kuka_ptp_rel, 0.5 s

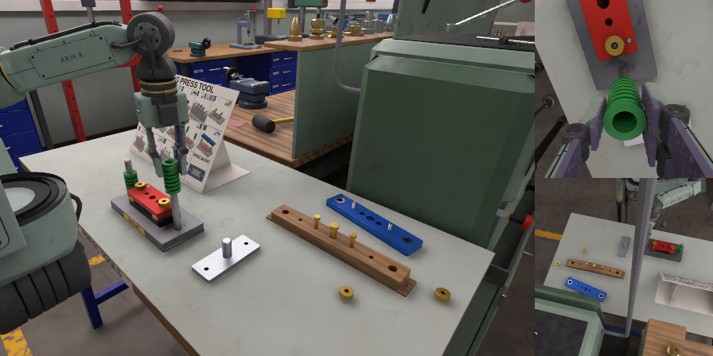R joints -94 109 56 124 -126 -105 64, 511 131 184, 1 1 -100, 96 -27 0, 30. Torso joints 611. Base. Camera 198 -429 485, 65 60 -47, 68 -73 2

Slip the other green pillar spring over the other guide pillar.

PTP_REL {A1 -0.64, A2 -0.71, A3 1.94, A4 1.99, A5 1.44, A6 1.94, A7 0.03}
GRIP(0.0)
SET_torso({t1 -0.9})
